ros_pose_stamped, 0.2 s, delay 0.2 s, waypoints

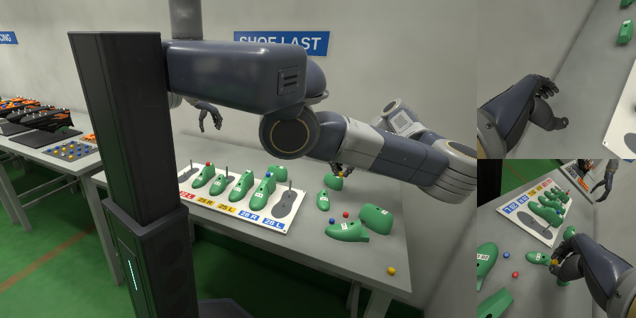R 458 -212 132, 1 -1 -100, -25 97 -1, 9, tips 16 36 124, 21 61 125, 4 59 125, -12 55 122, -28 57 109. L 421 381 155, 0 0 -100, -94 34 0, 60, tips 15 -9 125, 21 -84 125, 4 -84 125, -12 -85 122, -28 -87 109. Base. Camera -311 -438 545, 67 59 -45, 66 -75 0
right_pose: {position: {x: 0.4585, y: -0.2124, z: 0.1318}, orientation: {x: -0.127, y: 0.992, z: -0.005, w: 0.002}}
right_gripper: {position: 0.0088}
right_thumb: {thumb_x: 0.0160, thumb_y: 0.0362, thumb_z: 0.1238}
right_index: {index_x: 0.0214, index_y: 0.0608, index_z: 0.1255}
right_middle: {middle_x: 0.0044, middle_y: 0.0592, middle_z: 0.1253}
right_ring: {ring_x: -0.0125, ring_y: 0.0545, ring_z: 0.1216}
right_little: {little_x: -0.0276, little_y: 0.0565, little_z: 0.1091}
left_pose: {position: {x: 0.4209, y: 0.3811, z: 0.1552}, orientation: {x: 0.574, y: -0.819, z: -0.001, w: 0.000}}
left_gripper: {position: 0.0602}
left_thumb: {thumb_x: 0.0151, thumb_y: -0.0092, thumb_z: 0.1245}
left_index: {index_x: 0.0213, index_y: -0.0845, index_z: 0.1253}
left_middle: {middle_x: 0.0038, middle_y: -0.0843, middle_z: 0.1254}
left_ring: {ring_x: -0.0125, ring_y: -0.0849, ring_z: 0.1216}
left_little: {little_x: -0.0276, little_y: -0.0873, little_z: 0.1091}
base: {forward: 0.0000, left: 0.0000, turn_left: 0.000}

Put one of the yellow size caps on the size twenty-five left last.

right_pose: {position: {x: 0.4154, y: -0.1035, z: 0.1318}, orientation: {x: -0.127, y: 0.992, z: 0.001, w: 0.000}}
right_gripper: {position: 0.0000}
right_thumb: {thumb_x: 0.0171, thumb_y: 0.0478, thumb_z: 0.1199}
right_index: {index_x: 0.0209, index_y: 0.0522, index_z: 0.1224}
right_middle: {middle_x: 0.0047, middle_y: 0.0550, middle_z: 0.1237}
right_ring: {ring_x: -0.0125, ring_y: 0.0549, ring_z: 0.1217}
right_little: {little_x: -0.0274, little_y: 0.0576, little_z: 0.1091}
left_pose: {position: {x: 0.4212, y: 0.3808, z: 0.1549}, orientation: {x: 0.572, y: -0.820, z: -0.001, w: -0.002}}
left_thumb: {thumb_x: 0.0152, thumb_y: -0.0086, thumb_z: 0.1246}
left_index: {index_x: 0.0213, index_y: -0.0847, index_z: 0.1253}
left_middle: {middle_x: 0.0038, middle_y: -0.0845, middle_z: 0.1254}
left_ring: {ring_x: -0.0125, ring_y: -0.0852, ring_z: 0.1216}
left_little: {little_x: -0.0273, little_y: -0.0867, little_z: 0.1088}
base: {forward: 0.0000, left: -0.0002, turn_left: 0.000}
